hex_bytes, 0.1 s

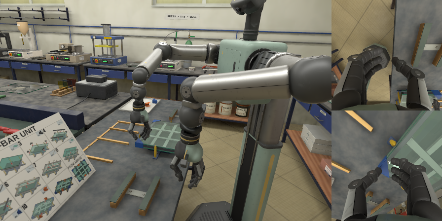R -117 503 937, 1 100 1, 90 -2 44, 21, tips 0 -21 145, 23 18 146, 0 18 146, -23 18 146. L 86 465 573, 1 100 0, -94 1 34, 22, tips 0 21 145, 23 -19 147, 0 -19 146, -23 -18 146. Base. Camera 1456, 1 36 93, 100 -3 0

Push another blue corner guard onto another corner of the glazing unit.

8C582B7D280C7F795ED548007F3809800800800800800800800800800805805804800800800D45800800800800800800800800800800800800800800800
